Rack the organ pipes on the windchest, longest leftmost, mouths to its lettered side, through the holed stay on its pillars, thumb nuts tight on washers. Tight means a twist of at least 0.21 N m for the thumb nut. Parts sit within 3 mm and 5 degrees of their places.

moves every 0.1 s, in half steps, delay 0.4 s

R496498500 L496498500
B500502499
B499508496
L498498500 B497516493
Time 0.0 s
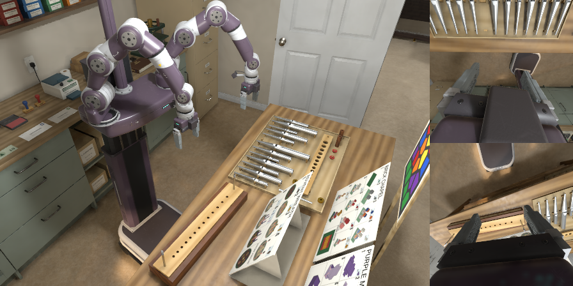C540 R472715508500600500563500578094e431601513 L545721592501600500437501422094e501608591

B495525489
B494533486
B494540483
B493547480
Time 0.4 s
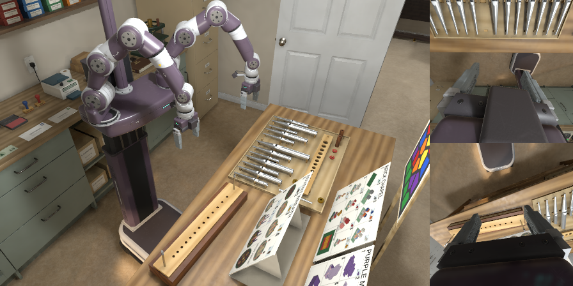C540 R472715509500600500564500577094e432601515 L546720592501600500436501423094e503608593

B492553477
B491557475
B491561473
B490565471
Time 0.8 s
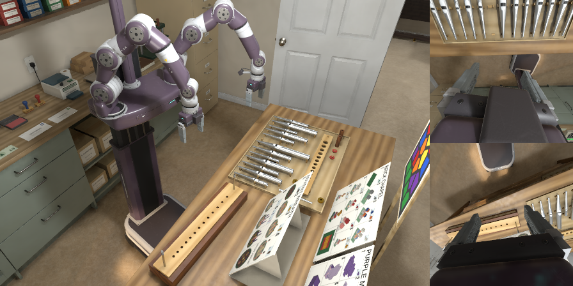C540 R477715519500600500567500575094e436601524 L554720599501600500433501426094e510608600

B490567470
B490568471
B490567471
R498500498 B490566471
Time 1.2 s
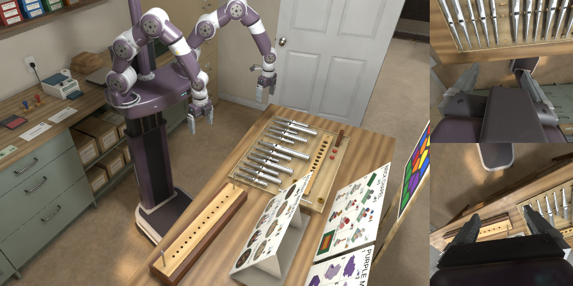C540 R486715535500600500572500569094e445601542 L569720609501600500428501431094e524608612

B490563472
B491559475
B492554476
B493548479
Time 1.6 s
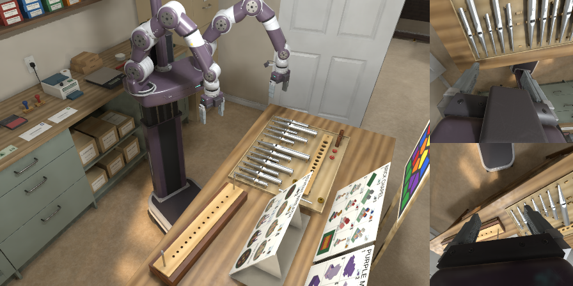C540 R499715552499600500578501563094e458601563 L588721619500600500422500437094e543608626

B493542481
B494535485
B495528488
B497520492
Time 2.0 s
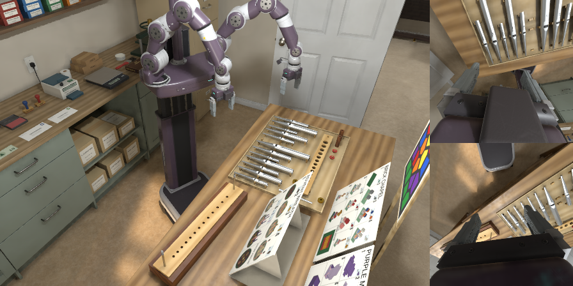C540 R510715566499600500582501557094e471601580 L604721626501600500418500443094e560608636

B498511495
hold
hold
hold
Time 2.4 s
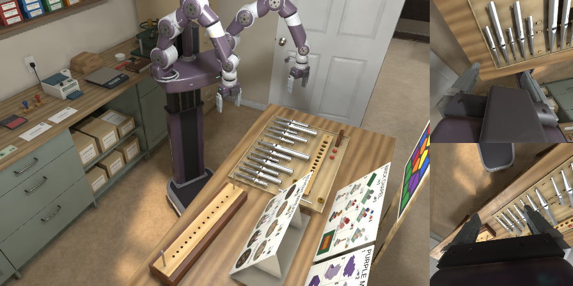C540 R518715574499600500585501553094e481601591 L614721630500600500415500447094e572608643

hold
hold
hold
R498506500e500508500 L498504500e500506500
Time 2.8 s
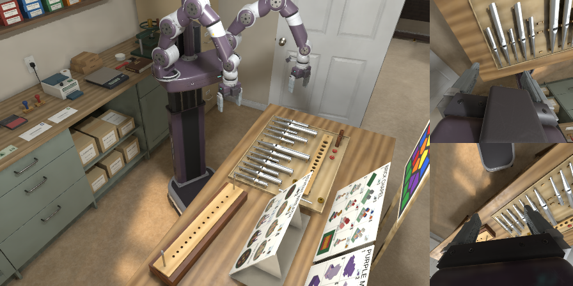C540 R517715574500600500585500553094e481601592 L614720629501600500415501447094e573608643

R494518499e500520500 L496516498e500520500
R494532499e500534500 L494532499e500536500
R496544500e502544500 L496544500e502546500
R498554502e508552497 L498554502e506552499
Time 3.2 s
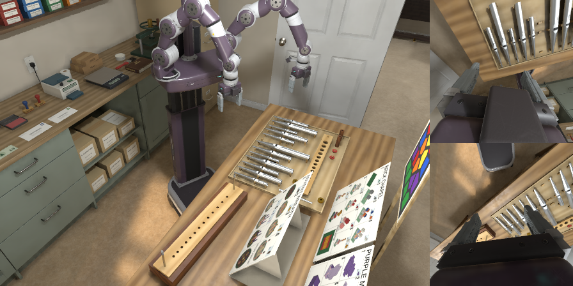C540 R518716575499600500585501553094e481601592 L615721630501600500415500447094e573608644

R498554502e506550497 L498552502e506550499
R498546502e502546500 L498544500e502546500
R496538500e498542500 L496538500e498542500
R494540501e500544500 L496540500e500544500
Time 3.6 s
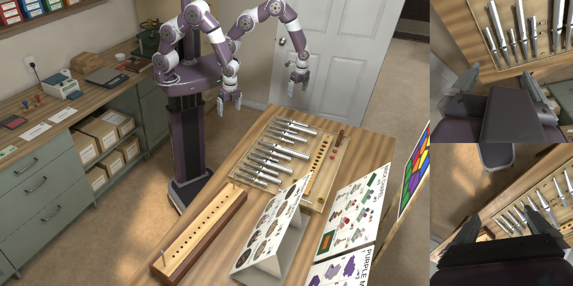C540 R518725574499600500585500553094e482610592 L614730630501600500415500447094e574617643

R496542500e502544500 L496540500e502544500
R498542500e502544500 L498540500e500542500
R498540500e500544500 L498540500e500542500
R498538500e498542500 L498538500e498542500
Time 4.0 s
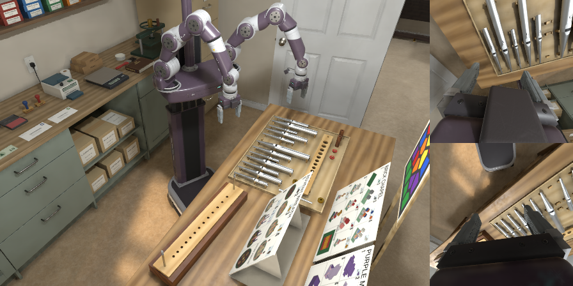C540 R518735574499600500585501553094e482619592 L614740630501600500415500447094e574627643

R496528500e492536503 L496528500e494536503
R496516500e494522503 L496512500e494522503
hold
hold
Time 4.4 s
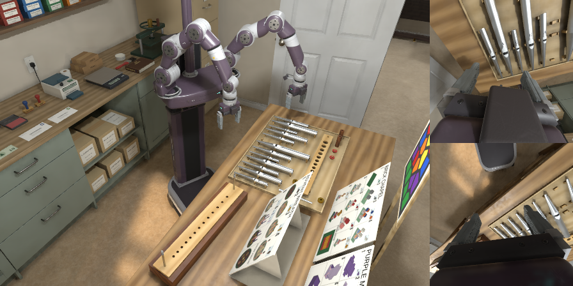C540 R518743574499600500585501553094e482626592 L614748630501600500415500447094e574634643

hold
hold
L512502495498496498460
R496498502 L527506486495492494460
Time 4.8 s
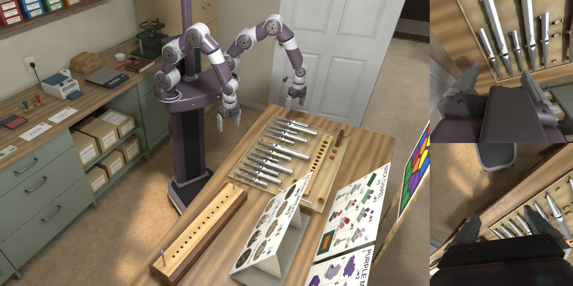C540 R518746574499600500585501553094e481631592 L614750630501600500415500447094e573638644

L552512475493486491460
L571516466491480487485
L587518458487476485500
L592520454486474483500
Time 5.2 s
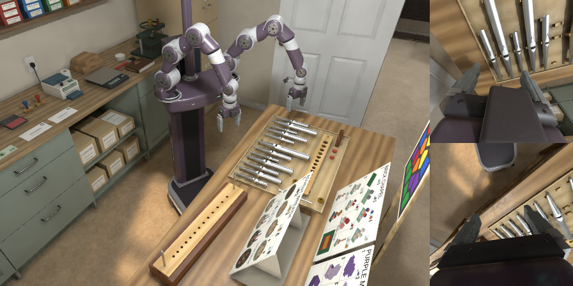C540 R518746574499600500585501553094e481631592 L617751628502600498417501445059e575640643

L596520454486472481500
L596518454486472481500
L597518456484472481500
L597518456484472481500
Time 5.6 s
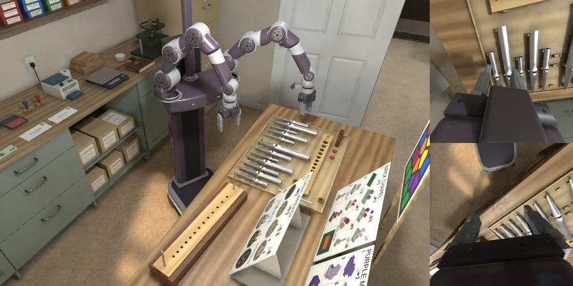C540 R518746574499600500585501553094e481631592 L634756620512599492427503432044e582649640

L597518456484474481500
L595518456486474481500
L589516458486474481500
L581514461488476483500
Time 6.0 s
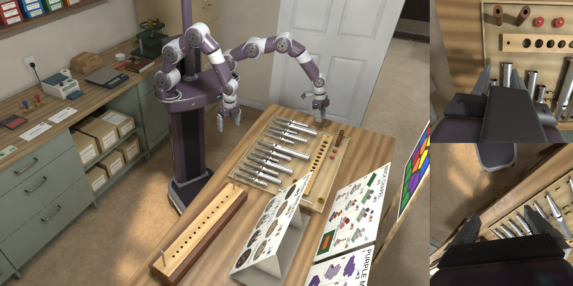C540 R518746574499600500585500553094e481631592 L652759612524596487440504420044e587658638

L560510473491484487500
L539506483493490491500
L517500492495494492500
hold
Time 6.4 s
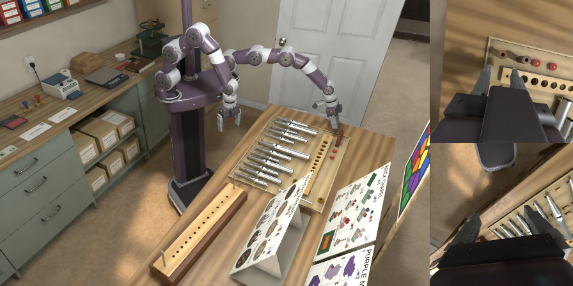C540 R518746574499600500585500553094e481631592 L674764602538591484458501409044e594680633

hold
hold
hold
hold
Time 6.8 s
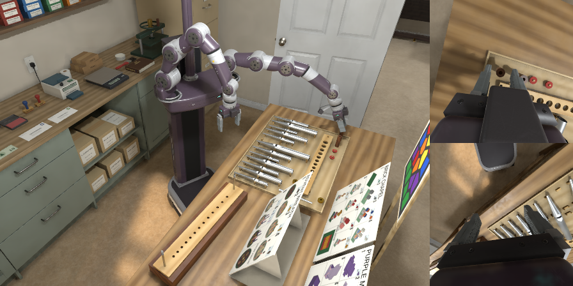C540 R518746575499600500585501553094e481631592 L679765600543589483463500407044e594687633

L498494502
L496494502
L496494500
hold
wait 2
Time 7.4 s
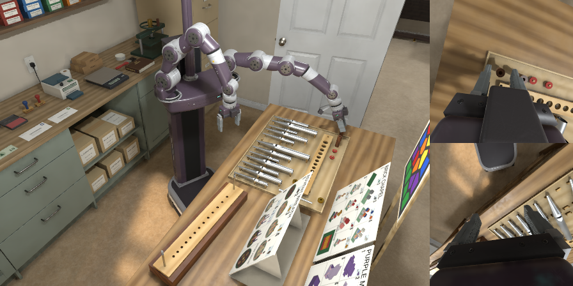C540 R518746574499600500585501553094e481631592 L679765600543589483463500407044e594686633

L500510500
L504526500
L502538500
L500542500500500500500
L498534500
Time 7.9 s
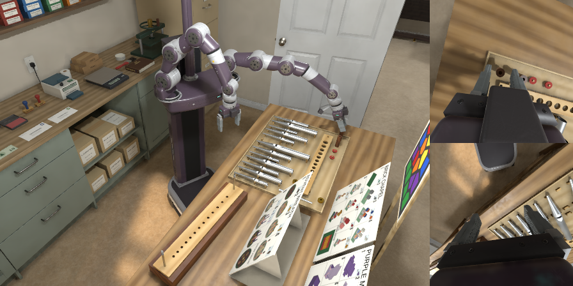C540 R518746574499600500585501553094e481631592 L679765599543589483463500407044e594686633

L496524500
hold
hold
L496496500
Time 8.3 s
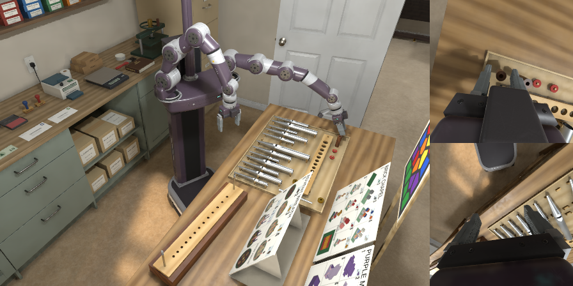C540 R518746574499600500585501553094e481631592 L680772599543589483463500407044e595696633

hold
L496498502500500500465
hold
hold
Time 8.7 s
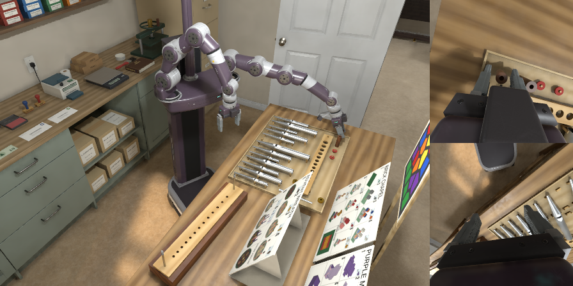C540 R518746575499600500585501553094e481631592 L680776599543589483463500407044e594700633

hold
R494500499 L496494500
R482502496502504502500 L496478500
R463504493506508503500 L496462500
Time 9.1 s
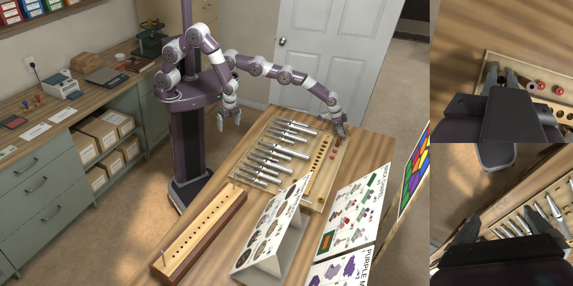C540 R518746575499600500585501553094e481631592 L680776599543589483463500407021e594701633

R437508487513512507500 L496454500
R412514483517516511500 L494458501
R396516485519520512500 L494472501
R391516489523522512500
R387514498525524512500
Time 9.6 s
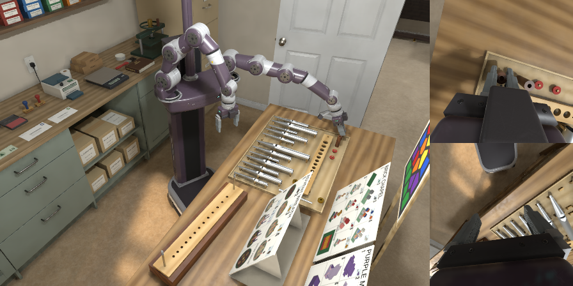C540 R515746574498600502586501551094e480631591 L680772599543589483463500407021e595696632

R388512502525524512500 L498498502
R386510510527524512500
R387510516529524512500
R389510520529524510500
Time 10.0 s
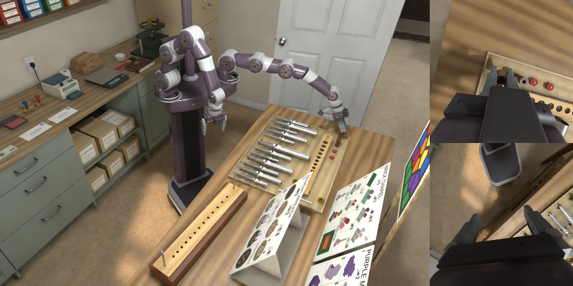C540 R492750570492598520593500537094e472632580 L680767599543589483463500407021e595691632

R390508526531526507500
R392506533533528505500
R395504539534528503500
R401504541534528501500
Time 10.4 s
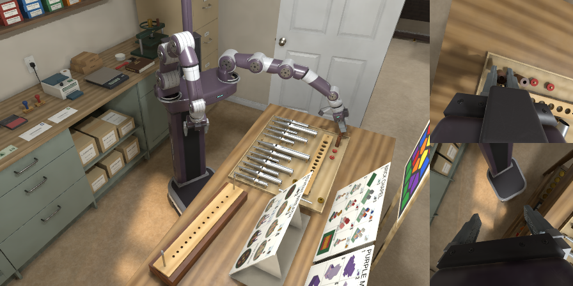C540 R472752572491592538598501522094e464634572 L680767599543589483463500407021e595691633

R413502540532526499500
R435500534524520500500
R458498524516512501500
R479500512508506501500
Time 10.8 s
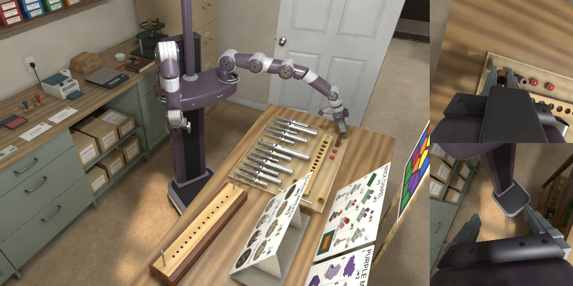C540 R448753580501579562600500499094e443641557 L680767599543589483463500407021e595692633

R492500505
hold
hold
hold
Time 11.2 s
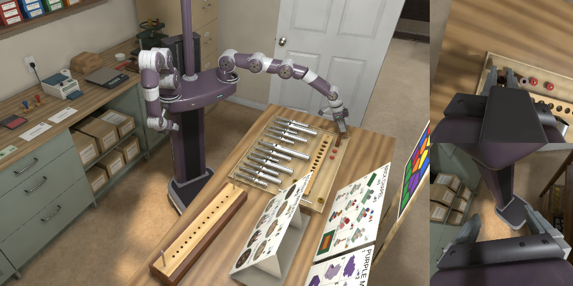C540 R437753585511569572599499486094e432645554 L680767599543589483463500407021e595692633

hold
R496498502
R494498503
hold
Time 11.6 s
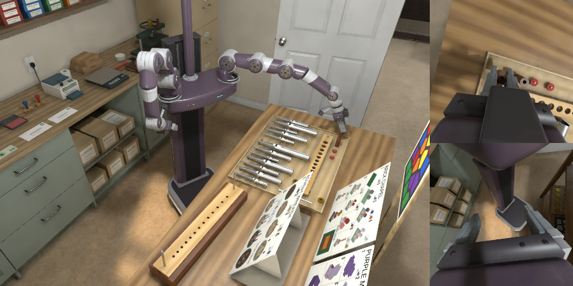C540 R437753586511568573599500485094e431646554 L680767599543589483463500407021e595692633

hold
hold
L485488493500502500500
L470476482500506500500
L449460468500510500500
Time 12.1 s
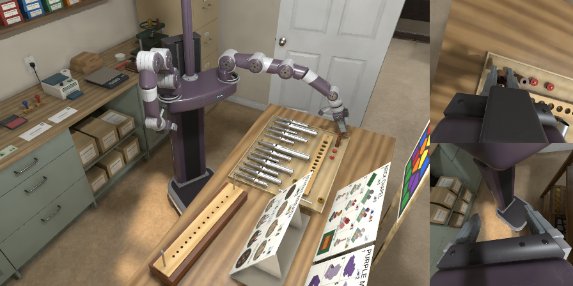C540 R436753586511568573599500485094e431646554 L680767599543589483463500407021e595692633

L432450456500514500500
L419444449500516502500
L413442445500518502500
L413446443500520502500
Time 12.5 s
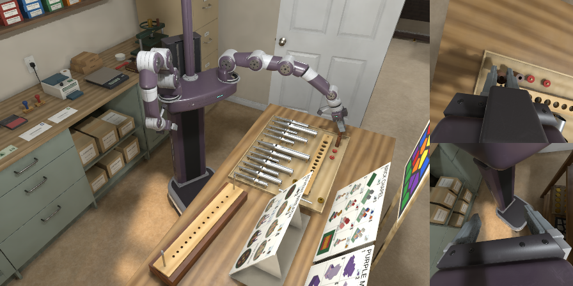C540 R436753586511568573599500485094e431646554 L675763595543589481459500409021e593681631

L413450443500520502500
L411452441500520502500
L408456440500520502500
L408458440500520502500
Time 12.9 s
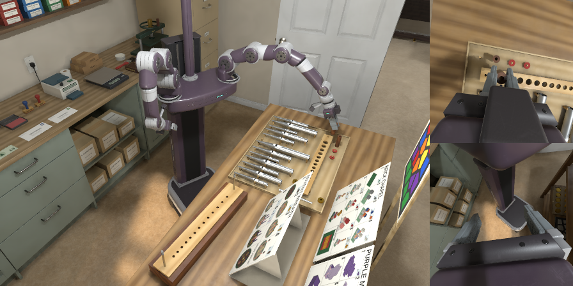C540 R436753586511568573599500485094e431646554 L660753586541588477450500413021e587667627

L408460440500520502500
L408462438500520502500
L406466438500520502500
L406468436500520502500
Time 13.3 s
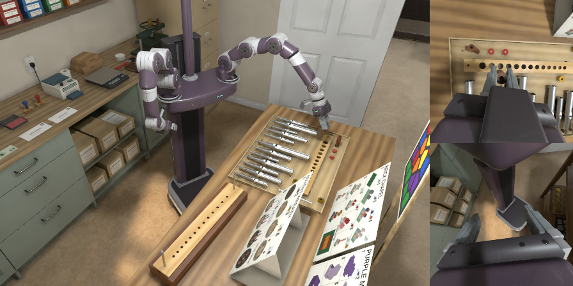C540 R436753586511568573599500485094e431646554 L642744573537588471438501421021e576653623

L406470436500520502500
L406472436500520502500
L404474438500522502500
L404476438498522500500
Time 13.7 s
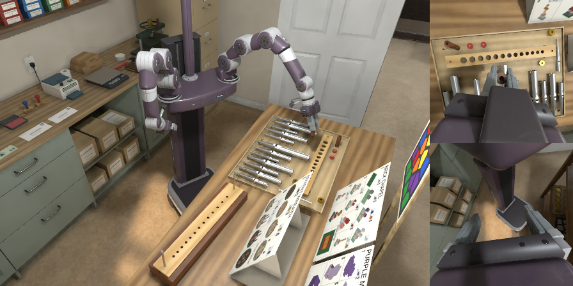C540 R436753586511568573599500485094e431646554 L620736558532589466427501432021e563644618

L404480436498522500500
L404482436500520502500
L404484436500520502500
L404488434500522502500
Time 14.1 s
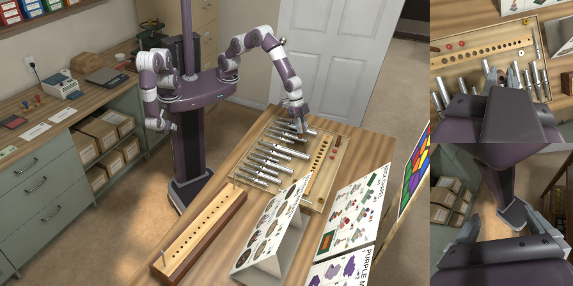C540 R436753586511568573599500485094e431646554 L601731545527589462417501444021e553640614

L404490436498522500500
L404492436498522500500
L402494436498522502500
L404498436500522502500
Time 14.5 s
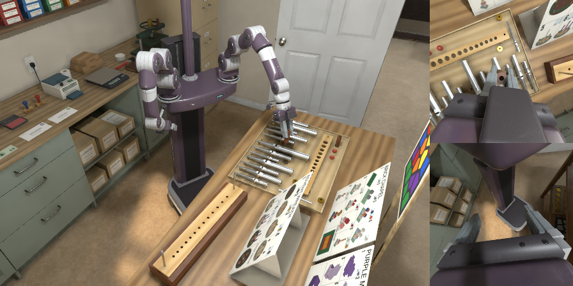C540 R436753586511568573599500485094e431646554 L581728532521589459410501456021e544640609

L404502436500522500500
L404504436498520500500
L402508436498520502500
L404514438498522502500
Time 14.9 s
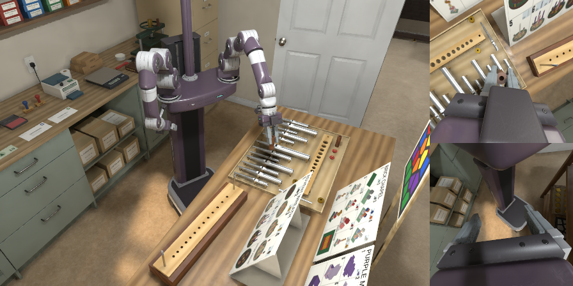C540 R436753586511568573599500485094e431646554 L561727518514589457404501470021e537643602

L406518438498522500500
L411522441498520500500
L419520447498518502500
L438516461498514502500
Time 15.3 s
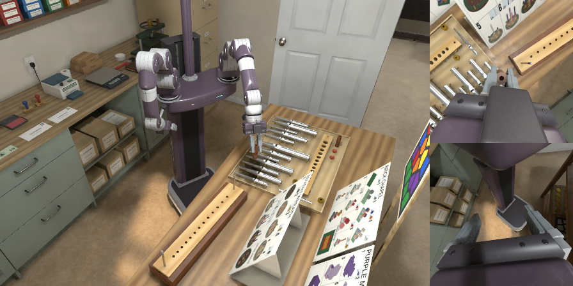C540 R436753586511568573599500485094e431646554 L543729506508589456402501483021e531649596

L460512475498510500500
L479504490
L494500499
hold
